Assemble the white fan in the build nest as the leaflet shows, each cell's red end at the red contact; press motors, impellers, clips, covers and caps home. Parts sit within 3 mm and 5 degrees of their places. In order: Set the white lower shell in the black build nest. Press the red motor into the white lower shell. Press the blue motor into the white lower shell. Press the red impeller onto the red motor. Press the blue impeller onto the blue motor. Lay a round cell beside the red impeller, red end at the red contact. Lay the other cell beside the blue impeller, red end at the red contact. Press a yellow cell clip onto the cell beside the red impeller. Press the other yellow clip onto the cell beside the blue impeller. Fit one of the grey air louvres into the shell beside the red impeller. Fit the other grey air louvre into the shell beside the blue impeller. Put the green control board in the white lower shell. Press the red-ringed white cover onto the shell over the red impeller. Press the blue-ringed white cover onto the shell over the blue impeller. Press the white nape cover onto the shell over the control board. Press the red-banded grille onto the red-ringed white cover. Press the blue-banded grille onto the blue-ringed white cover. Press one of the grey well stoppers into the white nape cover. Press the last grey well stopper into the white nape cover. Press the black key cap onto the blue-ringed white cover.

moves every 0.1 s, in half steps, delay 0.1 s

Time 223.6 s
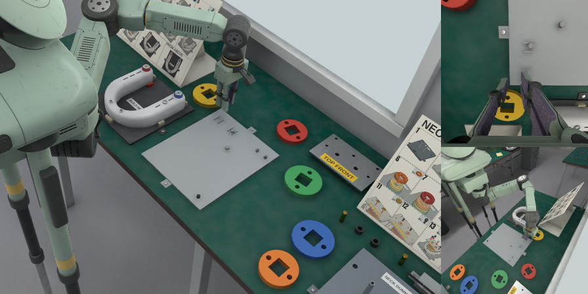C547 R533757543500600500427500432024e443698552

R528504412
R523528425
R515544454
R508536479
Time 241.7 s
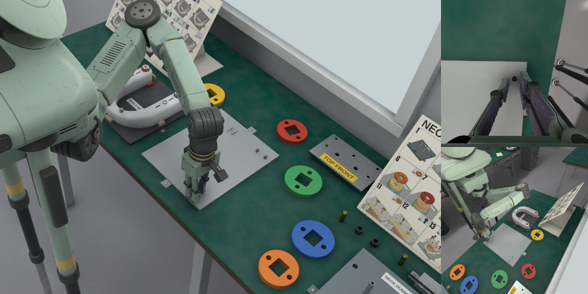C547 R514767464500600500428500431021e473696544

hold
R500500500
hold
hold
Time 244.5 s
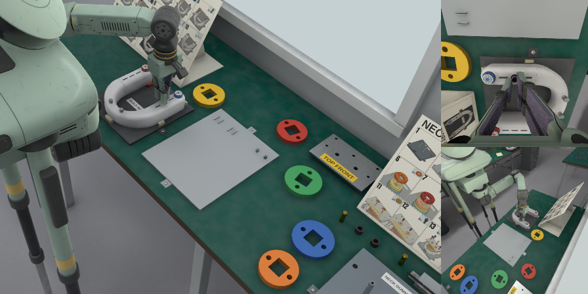C547 R486753540500600500428500430009e397707545

R500526500
R500526500
hold
R500516500
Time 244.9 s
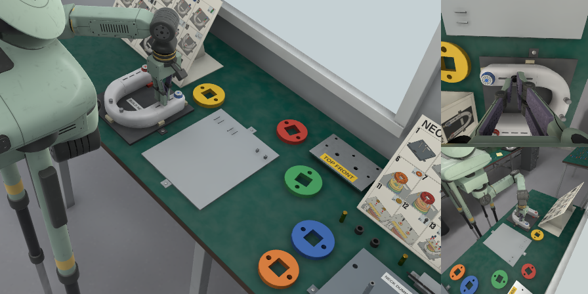C547 R486755540501600500429501430009e397708545

R500506500
R500498500
R500494500
R500492500
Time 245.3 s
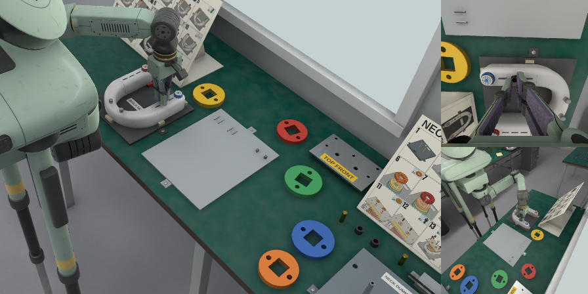C547 R486755540500600500428500430009e397708545

hold
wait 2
R501502498
R501506498500500500510
R500504500
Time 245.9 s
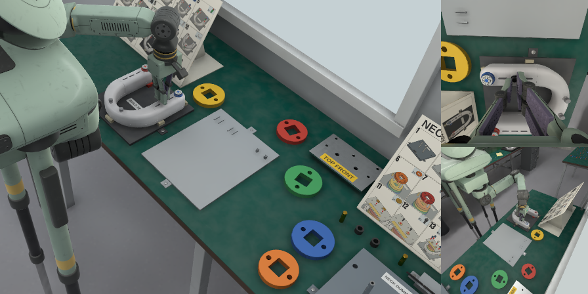C547 R486754540500600500428500430009e397708545

hold
hold
hold
hold
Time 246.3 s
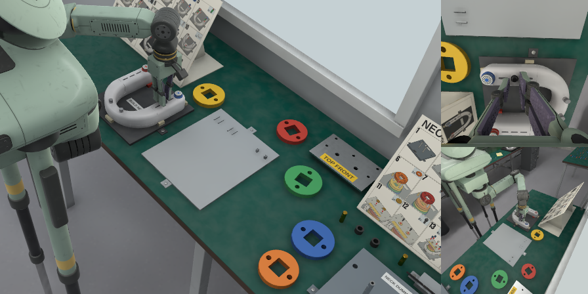C547 R486755540500600500428500430019e397708545

R500488500
R500474500500500500512
R500456500e500450487
R499442497500500500527e496436482
R487420489e491442478
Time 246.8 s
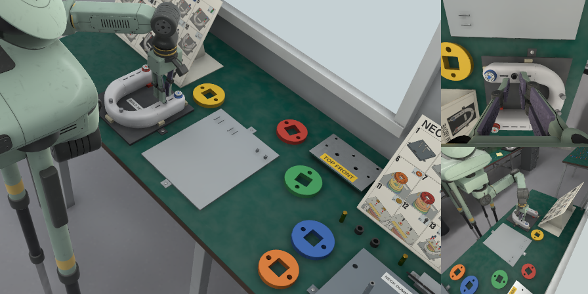C547 R486750540500600500428500430019e397703544

R475414476500500500540e484454475
R467436469500500500539
R467466469
R477488481
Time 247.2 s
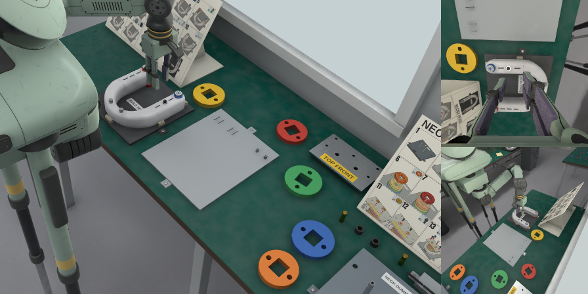C547 R482734536500600501428501430036e394693539

R490498492
hold
hold
hold
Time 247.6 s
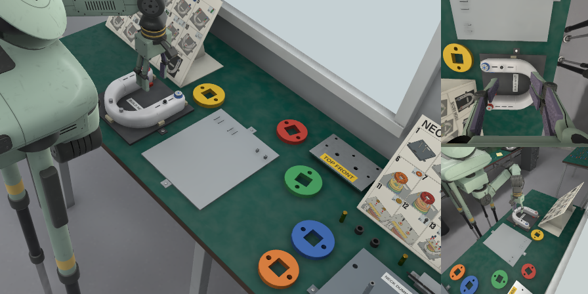C547 R479732533500600500428500430060e391693537

hold
hold
hold
hold
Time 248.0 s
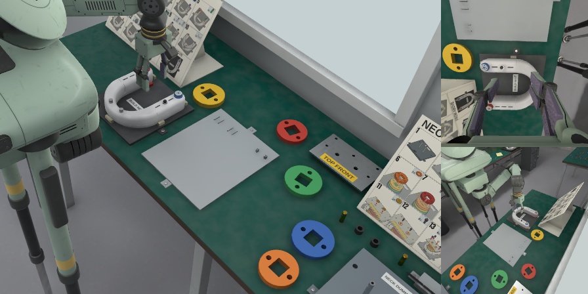C547 R479732533500600500428500430060e391693537

hold
hold
hold
hold
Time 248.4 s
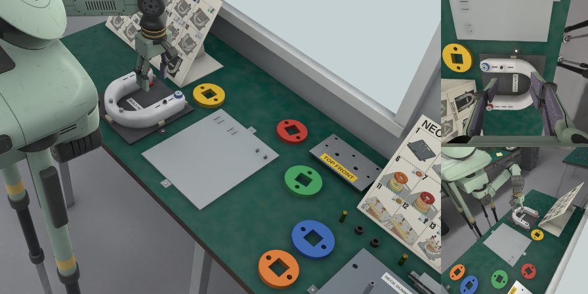C547 R479732533500600500428500430060e391693537

done
